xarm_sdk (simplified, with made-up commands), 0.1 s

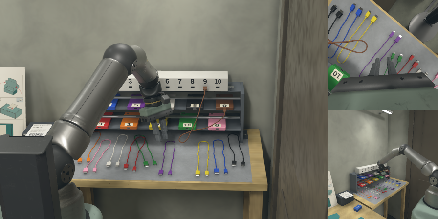R 622 -217 94, -20 -20 -96, -69 72 -1, 20. Camera -1126 -412 978, 91 9 -40, 9 -100 -3
arm.set_servo_cartesian([622.1, -217.2, 93.8, -179.5, -16.8, -136.4])
arm.set_gripper_position(153)

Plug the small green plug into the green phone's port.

arm.set_servo_cartesian([603.6, -198.3, 65.9, -179.7, -14.7, -155.3])
